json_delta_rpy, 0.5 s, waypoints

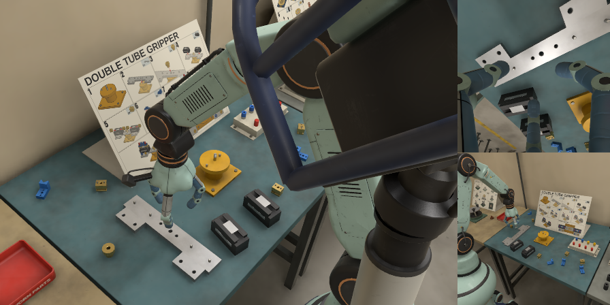R 395 14 113, -2 0 -100, 48 -88 -1, 63, tips 0 -42 146, 33 19 146, -33 19 146. Base. Camera -33 484 889, 39 -61 -69, -79 -60 8

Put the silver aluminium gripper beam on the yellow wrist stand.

{"arm": {"position": {"x": 12.2, "y": -12.9, "z": -41.9}, "rotation": {"roll": -0.2, "pitch": -0.3, "yaw": -30.8}, "grip": 0.50, "thumb": {"thumb_x": 0.0, "thumb_y": -1.8, "thumb_z": 0.9}, "index": {"index_x": 5.0, "index_y": 2.5, "index_z": 0.6}, "middle": {"middle_x": -5.0, "middle_y": 2.5, "middle_z": 0.6}}, "base": {"forward": -0.1, "left": -0.1, "turn_left": 0.0}}
